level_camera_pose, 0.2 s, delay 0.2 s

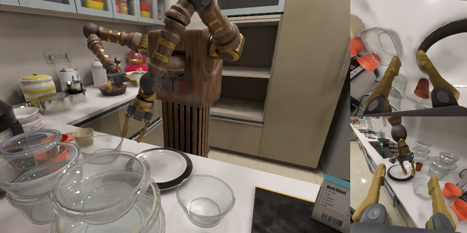R -233 178 804, 43 15 -89, -90 13 -41, 100. L -163 323 616, -38 92 0, 92 38 0, 41. Camera 421, -1 38 93, 100 2 0
R442545451543515411410513459100 L459581404462592500592538500041

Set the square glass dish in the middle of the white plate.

R442545451543516411410513459100 L451580405462593503592538493041
